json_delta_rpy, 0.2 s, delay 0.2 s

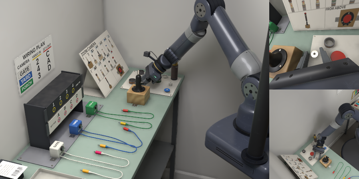R 643 123 16, 41 58 -70, 82 -58 0, 40. Camera -671 1115 912, 70 -52 -49, -60 -80 0

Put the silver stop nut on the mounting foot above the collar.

{"arm": {"position": {"x": 0.4, "y": -0.5, "z": 0.0}, "grip": 0.18}}
